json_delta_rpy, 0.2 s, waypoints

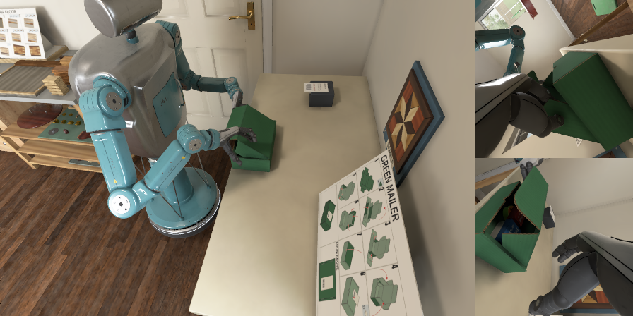R 494 -163 911, 59 1 -81, 29 93 22, 83, tips 15 -2 124, 21 96 126, 4 96 125. L 462 113 844, 91 -41 -9, 40 91 -8, 0, tips 15 -41 122, 22 -53 124, 5 -55 124. Base. Camera 665 -751 1561, -22 63 -74, 97 23 -10

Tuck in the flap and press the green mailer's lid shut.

{"right": {"position": {"x": 10.1, "y": 1.7, "z": 5.0}, "rotation": {"roll": -0.2, "pitch": 15.6, "yaw": -9.9}, "grip": 0.86, "thumb": {"thumb_x": 0.0, "thumb_y": 0.1, "thumb_z": 0.0}, "index": {"index_x": 0.2, "index_y": -0.4, "index_z": -0.2}, "middle": {"middle_x": 0.0, "middle_y": 0.1, "middle_z": 0.0}}, "left": {"position": {"x": 0.8, "y": -0.2, "z": -1.1}, "rotation": {"roll": 0.1, "pitch": 0.1, "yaw": -0.1}, "thumb": {"thumb_x": 3.7, "thumb_y": -20.9, "thumb_z": -9.3}, "index": {"index_x": -2.2, "index_y": 14.3, "index_z": -6.6}, "middle": {"middle_x": 0.0, "middle_y": 6.8, "middle_z": -3.2}}, "base": {"forward": 0.0, "left": 0.1, "turn_left": 0.0}}
